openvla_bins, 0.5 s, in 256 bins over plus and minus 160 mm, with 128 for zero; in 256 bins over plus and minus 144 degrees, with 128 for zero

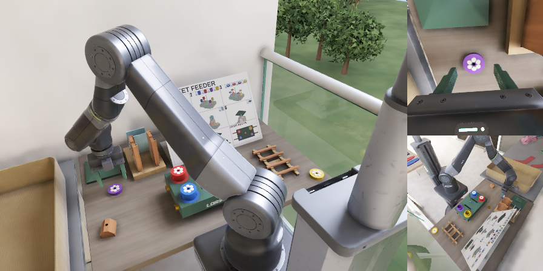R -326 157 1003, 6 82 57, 91 -28 31, 72. Base. Camera 738, -6 -82 -57

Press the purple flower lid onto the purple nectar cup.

129 154 144 128 128 128 167 128 128 128
